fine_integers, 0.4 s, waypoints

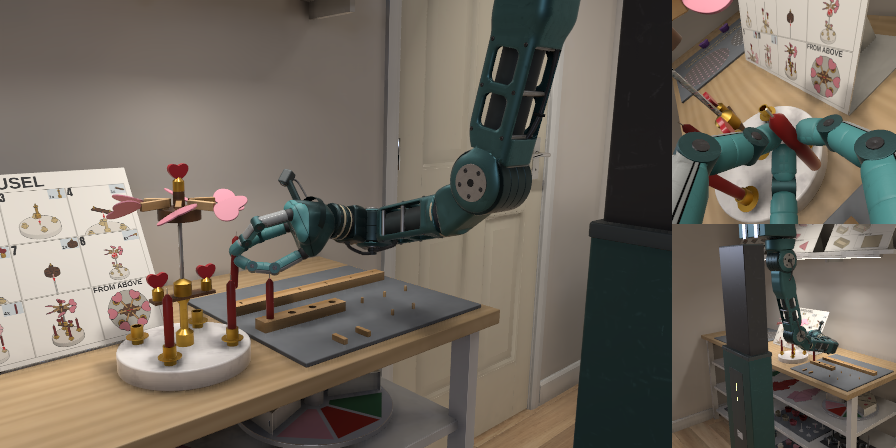R 442 239 942, 36 87 -33, 38 -46 -80, 10, tips 0 -11 151, 16 9 152, -8 5 151. Base. Camera -368 689 1162, 77 -61 -18, -62 -78 0
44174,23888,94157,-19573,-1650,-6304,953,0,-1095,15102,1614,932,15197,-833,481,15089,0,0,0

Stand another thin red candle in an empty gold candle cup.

43983,26075,92410,-20071,-2772,-5411,0,0,-566,14847,437,345,14683,-32,280,14800,-9,0,0
